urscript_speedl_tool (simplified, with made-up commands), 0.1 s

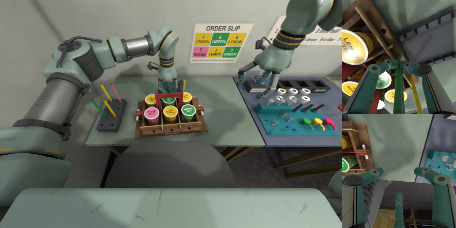R 318 297 345, 0 100 0, 91 0 -41, 77, tips 0 -47 147, 40 23 147, -40 23 147. L -18 417 454, 0 100 0, -10 0 99, 7, tips 0 11 146, 10 -5 146, -11 -5 146. Base. Head 0 54. Camera 512, 0 81 58, 100 0 0

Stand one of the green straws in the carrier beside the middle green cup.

right: speedl(in_tool([0.000, 0.000, 0.000, 0.00, 0.00, 0.00]), a=5)
right: rq_move(117)
right: set_thumb([0.000, 0.000, 0.000])
right: set_index([0.000, 0.000, 0.000])
right: set_middle([0.000, 0.000, 0.000])
left: speedl(in_tool([0.005, 0.008, 0.011, 0.00, 0.00, 0.00]), a=5)
left: rq_move(255)
left: set_thumb([0.000, 0.000, 0.000])
left: set_index([0.000, 0.000, 0.000])
left: set_middle([0.000, 0.000, 0.000])
set_base([0.000, 0.000, 0.00])
set_head([0.00, 0.00])
